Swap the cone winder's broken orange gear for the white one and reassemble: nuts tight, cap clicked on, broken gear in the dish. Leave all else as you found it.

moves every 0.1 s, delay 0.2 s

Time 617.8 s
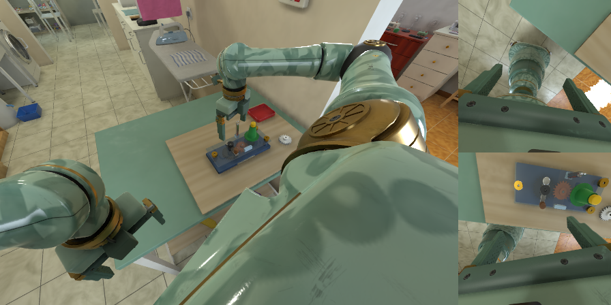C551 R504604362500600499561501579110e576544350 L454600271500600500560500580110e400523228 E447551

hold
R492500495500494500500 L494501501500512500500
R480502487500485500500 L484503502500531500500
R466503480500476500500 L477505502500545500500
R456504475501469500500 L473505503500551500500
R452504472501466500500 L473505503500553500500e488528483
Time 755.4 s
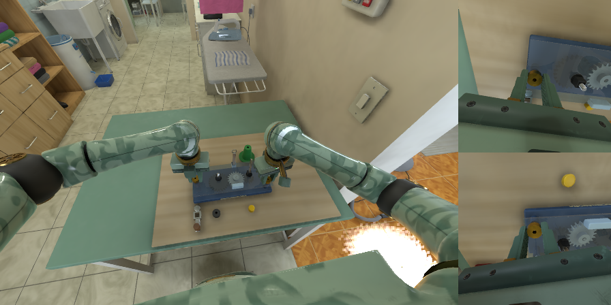C551 R535635328500600500401500487024e597591292 L472634329500600500599500487024e412568290 E490551

R500502500500557501500 L500501499499557499500
R500502500500557501500 L500501499499557499500
R500502500500557501500e502498500 L500501499499556500500
R500502500500556501500 L501501499499556500500
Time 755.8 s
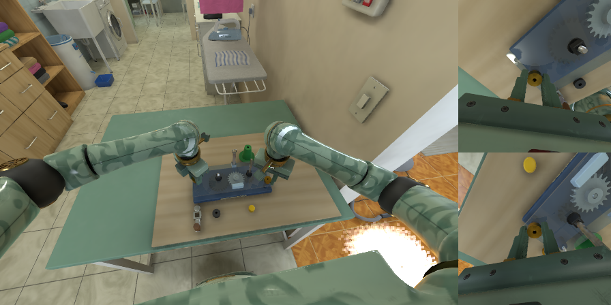C551 R535635328500600500416501555024e597590293 L472634329500600501567501426024e412570289 E490551

R500502500501556501500 L501501499499556499500
R500502500501556501500e502499500 L501501499499556499500
R500502500500557501500 L500501499499556500500
R500502500500557501500 L500501498499556500500
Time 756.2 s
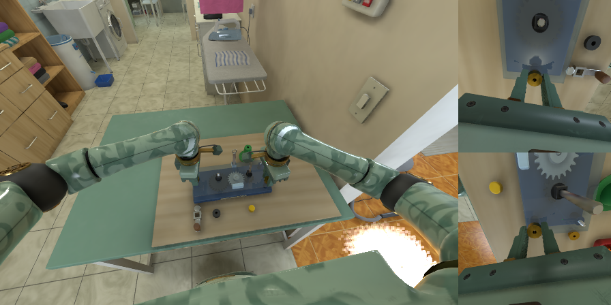C551 R535635328500600500491500600024e598588294 L472634329500600501483501401024e413572288 E490551

R500502500501557501500e501499500 L500501498499556500500
R500502500501557501500 L501501498498557500500
R500502500500557501500 L501501498498557500500
R500502500500556501500e501499500 L501501498499556500500
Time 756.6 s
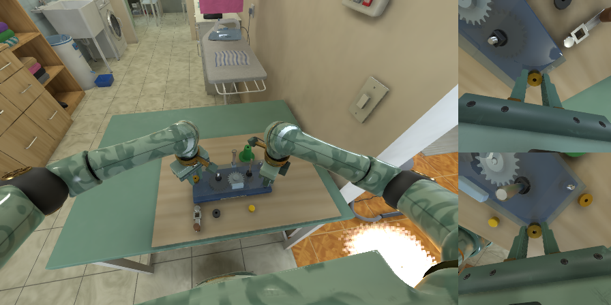C551 R535635328500600500566500575024e599587294 L472634329500600502417501444024e413574287 E490551

R500502500500556501500 L501501498499556499500
R500502500500556501500 L501501498499556499500
R500502500501557501500e501500499 L501501498499556499500
R500502500501557501500 L501501498499556499500
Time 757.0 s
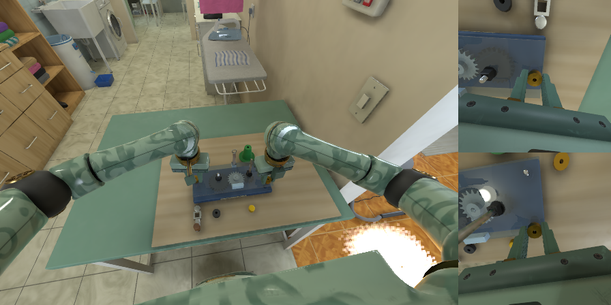C551 R535635328500600500599500515024e599586295 L472634329500600501401500511024e413575287 E490551

R500502500501553501500 L501501498499552499500
R500502500500534501500 L501501498498534500500
R500502500500514501500 L501501498498514500500
hold
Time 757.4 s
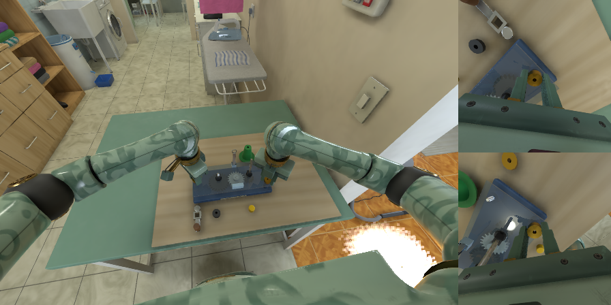C551 R535635328501600500576499435024e600584296 L472634329500600501443499582024e414577286 E490551

L501501498499500499500
hold
hold
R500500500500500500500 L500500500500500500500
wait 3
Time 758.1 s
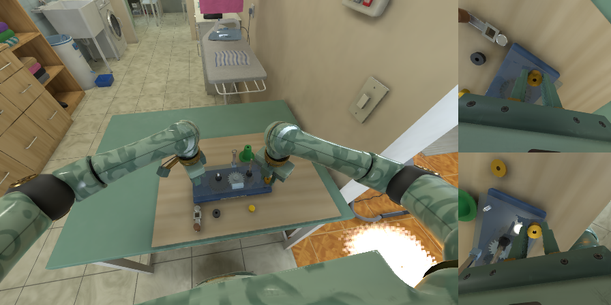C551 R535635328500600500572499431024e600584296 L472634329500600501448499585024e414577286 E490551

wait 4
R500499500500500500510 L500499500500500500510
R500500500500500500509 L500500500500500500509
hold
hold
hold
R500500499500486500500 L500500499499486500500
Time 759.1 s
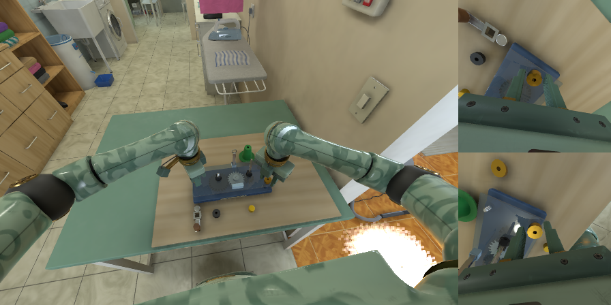C551 R535635328500600500572499431033e600584296 L472634329500600501448499585033e414577286 E490551

R500501499500465500500 L501501498499464500500
R500501499500450500500 L501501498500449500500
R500500500500445500500e499505497 L500500499501445501500
R500500500500444500500 L499499500500444501500
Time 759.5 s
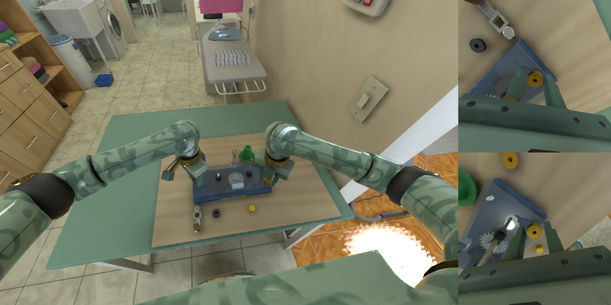C551 R535636328500600500594500467033e600585296 L472635328500600500417500556033e414576286 E490551

R500500499500444500500 L500499500500444500500
R500499500501444500500 L500499500500444500500
R500499500501444499500e498504498 L500499500500444501500
R500500499500444499500 L500499500500444501500
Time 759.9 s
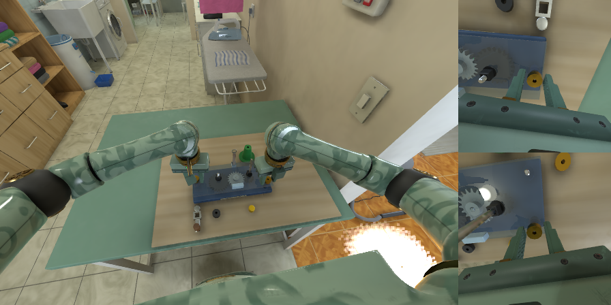C551 R535636328500600500589500545033e600586295 L472634328501600500402501479033e413574287 E490551

R500500499500445499500 L500499500500445501500
R500499500500444499500e498503498 L500499500500444501500
R500499500500444499500 L500500500500444501500e500498501
R500500499500445499500 L500499500501444501500
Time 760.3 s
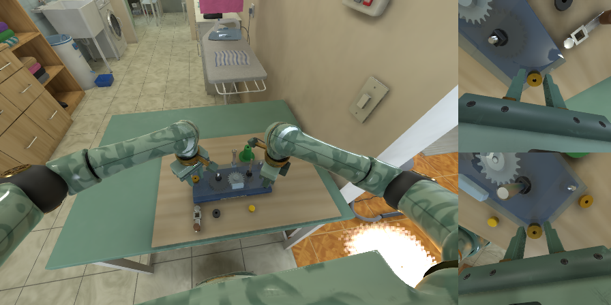C551 R535635328500600500539500592033e599587294 L472634328500600500439500420033e413572288 E490551

R500500499500445500500 L500499499500445501500
R500499500500444500500e498503497 L500499500500444501500
R500499500500444499500 L500500500500444500500
R500500500500444499500 L500499500501444500500
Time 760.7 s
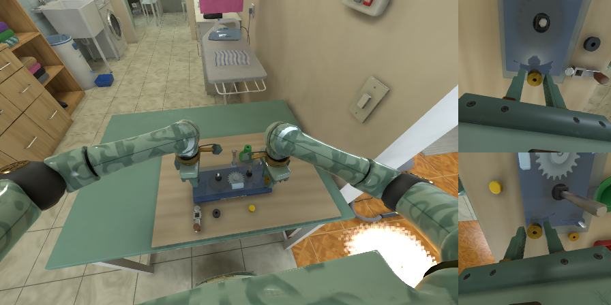C551 R535635328500600500451500587033e598589293 L472634328500600500525500403033e413570289 E490551

R500500500500444500500e498504497 L500499499500445501500
R500499499500444500500 L500499500500445501500
R500499499501444500500 L500499500500444501500
R500499500501444499500e498505497 L500500499500444500500
